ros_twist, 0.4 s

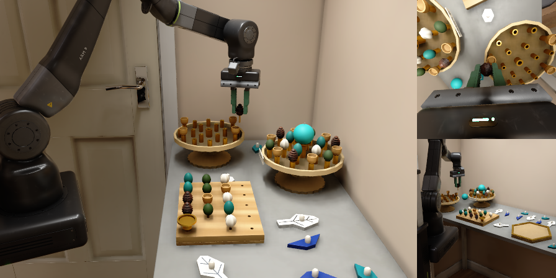R 663 72 193, 0 0 -100, -81 59 0, 24. Base. Camera 149 -915 559, 35 85 -39, 92 -39 -1

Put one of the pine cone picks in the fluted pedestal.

twist: {linear: {x: 0.049, y: 0.119, z: -0.023}, angular: {x: 0.00, y: 0.00, z: 0.00}}
gripper: {position: 0.020}
cmd_vel: {linear: {x: 0.000, y: 0.000}, angular: {z: 0.000}}
